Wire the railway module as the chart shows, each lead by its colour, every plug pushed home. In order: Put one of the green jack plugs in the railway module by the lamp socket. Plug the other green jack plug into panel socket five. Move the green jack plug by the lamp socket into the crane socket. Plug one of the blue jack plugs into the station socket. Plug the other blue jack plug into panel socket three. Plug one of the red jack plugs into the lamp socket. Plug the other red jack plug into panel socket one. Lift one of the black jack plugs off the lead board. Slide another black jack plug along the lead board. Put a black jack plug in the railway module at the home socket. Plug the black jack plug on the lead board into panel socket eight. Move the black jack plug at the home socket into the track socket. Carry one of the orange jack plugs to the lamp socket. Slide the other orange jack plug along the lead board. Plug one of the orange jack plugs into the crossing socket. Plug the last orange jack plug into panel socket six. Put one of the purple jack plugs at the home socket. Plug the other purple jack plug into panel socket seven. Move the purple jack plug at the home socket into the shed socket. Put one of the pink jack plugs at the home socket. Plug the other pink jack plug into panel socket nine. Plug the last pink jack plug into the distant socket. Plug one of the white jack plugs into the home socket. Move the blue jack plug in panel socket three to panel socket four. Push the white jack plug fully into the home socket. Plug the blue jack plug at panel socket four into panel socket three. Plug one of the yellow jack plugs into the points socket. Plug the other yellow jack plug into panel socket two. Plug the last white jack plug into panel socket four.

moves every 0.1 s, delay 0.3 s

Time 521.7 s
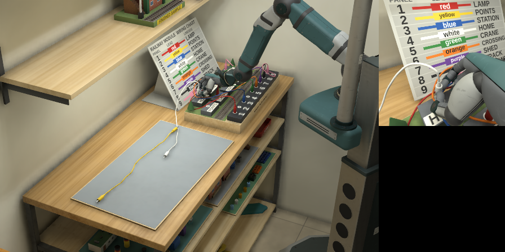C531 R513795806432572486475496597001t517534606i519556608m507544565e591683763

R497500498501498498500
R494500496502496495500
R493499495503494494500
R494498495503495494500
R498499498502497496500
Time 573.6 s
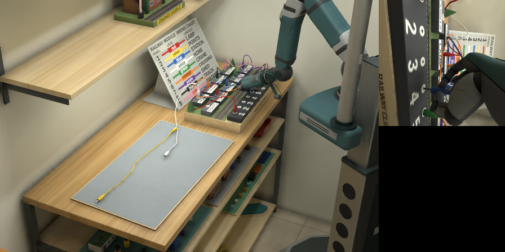C531 R566793810499572569400494504001t518534607i519555608m507545563e607668764

hold
hold
R500501500
hold
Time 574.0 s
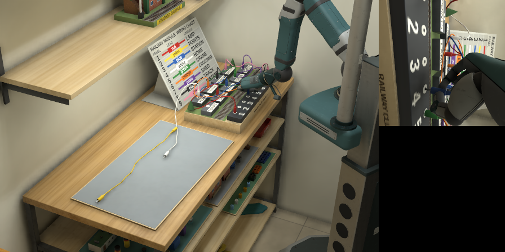C531 R566794810498572569400494504001t517534607i519555608m507545563e606669765

Rt501507497i501494497
Rt501510495i502491495m500500501
R500502500t502515492i503487492
Rt502517491i503485491
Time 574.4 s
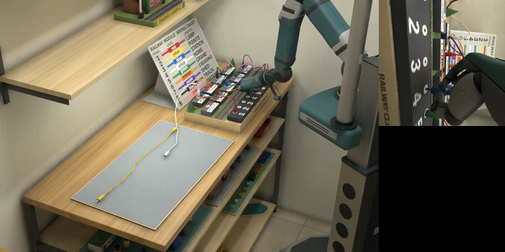C531 R566795810498572569400494504001t517534607i519555608m507545563e606669765

Rt502515492i503487492m500500499
R501503500500500500500t502516491i503485490
R501504501t503518489i504483488
R500505501t503520488i504482487
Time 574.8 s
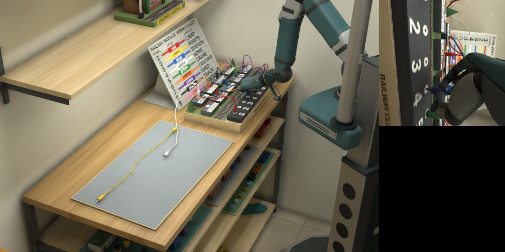C531 R566795810498572569400494504001t517535607i518556609m507545563e606669765

R500504501t503521487i504481486
R500502500
R500501500
hold
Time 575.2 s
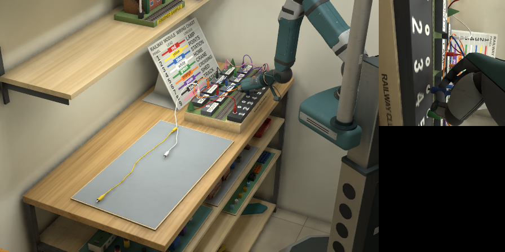C531 R566796810498572569400494504001t517535607i519556609m507545562e605670766

hold
R500500501t503518489i504483488m500500501
Rt502509496i502493494m500499505
R500499501t501499499i500505498m500498508
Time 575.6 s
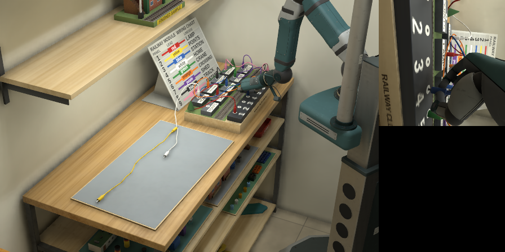C531 R566796810498572569400494504001t517535607i519556609m507545562e606670766

R500499499t500494500i499509499m499500506
R500497493500499500500t500493500i499510500m499500506
R499495486500497500500i498506501m500500505
R499493483500497500500t500498500i499502500
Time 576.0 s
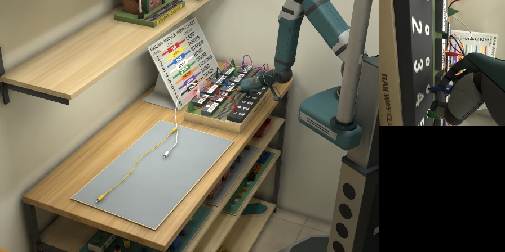C531 R566796810499572569400494504004t518533606i519560607m507543569e606669766

R499489482500497500500
R499475484500497500500t500501500i500499500
R498461485499498501500
R494458490494503505500
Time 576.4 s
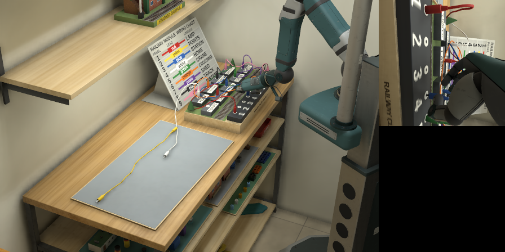C531 R566792803496572569400494500011t518528606i517566607m507543574e606666762

R488465497488508509500
R481476505483513512500
R478485509480515514500
R477491510479517515500
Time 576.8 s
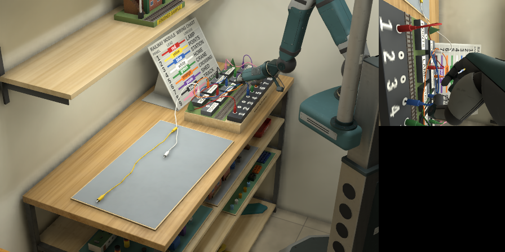C531 R563777799493577563401487505010t518529606i517565608m507543574e617654750

R478495511479517516500
R478497511480518516500
R478499510480518516500
R478500510480517516500
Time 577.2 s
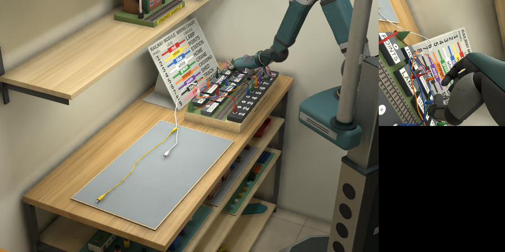C531 R554773802487590541410472533010t518529606i517565608m507543574e618653750

R478501510480517515500
R478503510479518515500
R479505509479518516500
R479506509480518516500
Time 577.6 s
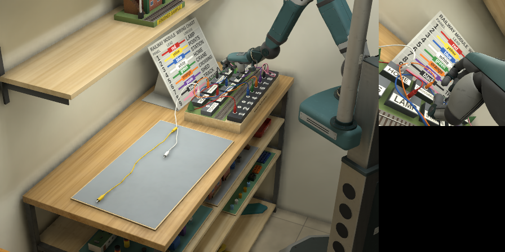C531 R544773806474595518429468563010t518529606i517565608m507543574e615656753

R479508508480517516500
R477513506480517515500
R477517504480516515500
R477522501483513512500
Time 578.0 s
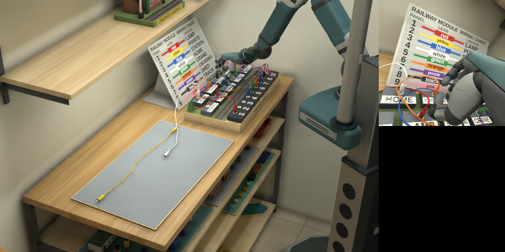C531 R534776809455589499455478587010t518529606i517565608m507543574e609661757

R480525498487509510500
R488517498493505506500
R496506499
hold
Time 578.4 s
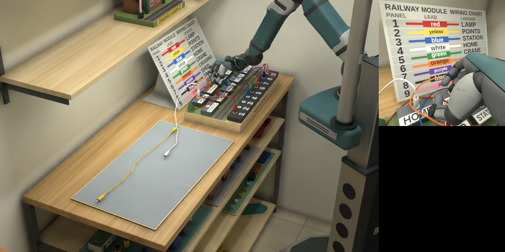C531 R524784809439578488475495597010t518529606i517565608m507543574e601670761

hold
R495506499500499500500
R489511498500498500500t500502499i500497499m500500499
R486513497500498500500t499500500i500499500m499500500
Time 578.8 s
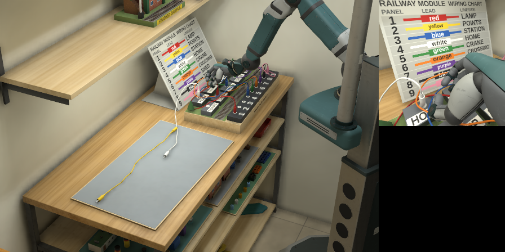C531 R523786808437577488477496597010t518529606i517565608m507543574e600672761

R486512497500498500500t500502499i500497499m500500499
R488509497500498500500t500500501i500500501m500500501
R490505497
R491503497500499500500
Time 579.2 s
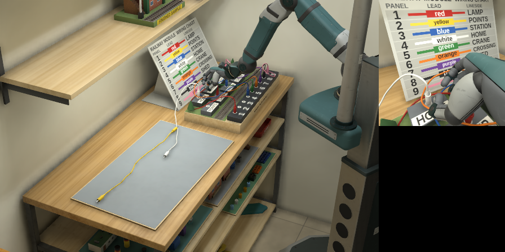C531 R518790807438577486474496597008t517530606i518563607m506543574e596676762

R492502497500499500500
R495502498
hold
R500500500
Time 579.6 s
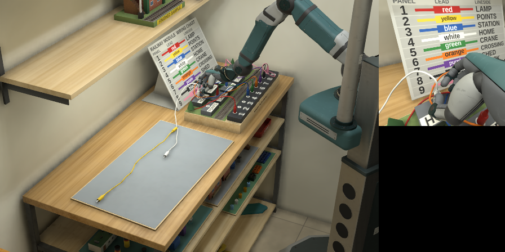C531 R514792806438577485472496596008t518530607i518564608m506543574e593679762

hold
Rt500505500i501495500
R500499500
Ri500494500
Ri500494500
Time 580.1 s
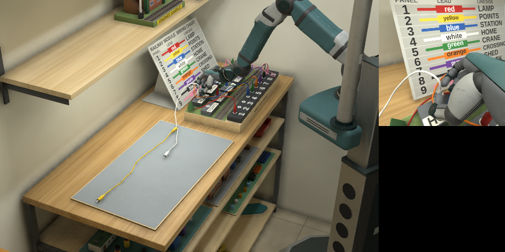C531 R513793806438577485472496596007t518531607i518563608m506543574e593679762

R500501500t500501500i500494500
R500504500t500502499i501494499
R500507500t500503499
R500510500t500500499i500498499
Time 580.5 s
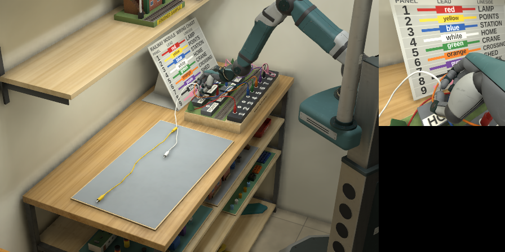C531 R513793806438577485472496596000t518535607i519554609m506543574e593679762

R500513499t500503498i501495497m500500498
R500514499t500506497i502492496m500500497
R499513499t499508497i501492496m500500497
R500506499t499508497m500500497
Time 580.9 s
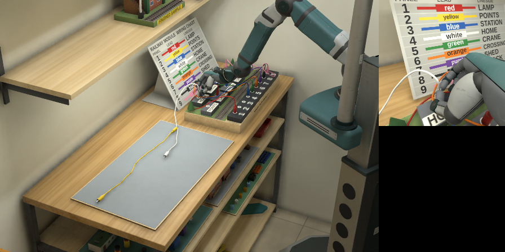C531 R513794806437577485472496596000t519535606i519553607m506543574e592681763

R500502499m500500497
R500502500m500500497
hold
Rm500500497
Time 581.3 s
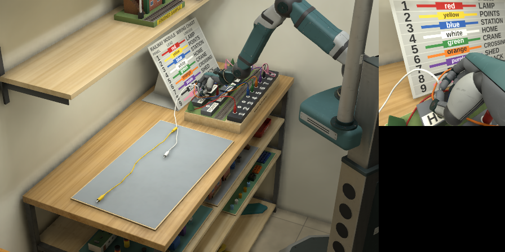C531 R513795806438577485472496596000t519535606i519553607m507543570e592681763

hold
Rt499506497i501494496
R500502499t500502499i501498499m500500501
R500501499t500499500i500501500m500500502
R500500499t500496500i499503500
R500499500t500494501i499505500
